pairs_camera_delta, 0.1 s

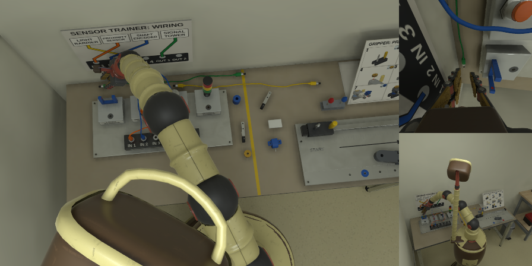R -360 -201 1479, -48 11 87, 7 99 -8, 24. Camera 1485, 0 -26 -96

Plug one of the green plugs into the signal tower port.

position x=-11 y=+2 z=+46 rotation rx=-1.4 ry=-1.7 rz=+4.9
